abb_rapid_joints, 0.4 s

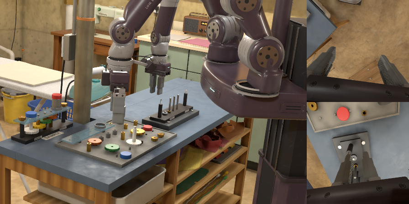R joints 61 35 32 98 -1 16 68, 232 -501 148, -1 0 -100, 79 -62 -1, 23. L joints 1 28 11 107 0 34 -1, 445 192 275, 0 0 -100, 0 100 0, 94. Torso joints 890. Base. Camera 551 1513 712, -15 -95 -29, -99 13 8
T_ROB_R: MoveAbsJ [61.1,35.0,31.7,97.8,-1.4,15.8,68.4], vmax, fine, tool0;
T_ROB_R: g_MoveTo 23.4;
T_ROB_L: MoveAbsJ [0.7,28.4,10.9,106.5,-0.1,34.2,-0.6], vmax, fine, tool0;
T_ROB_L: g_MoveTo 94.0;
Set_torso [889.7];
Set_base [0.0,0.0,0.0];

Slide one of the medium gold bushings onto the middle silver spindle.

T_ROB_R: MoveAbsJ [46.7,39.1,32.9,95.3,0.6,13.1,80.9], vmax, fine, tool0;
T_ROB_L: MoveAbsJ [0.7,28.3,11.0,106.6,0.0,34.2,-0.7], vmax, fine, tool0;
Set_base [-0.1,0.0,0.0];
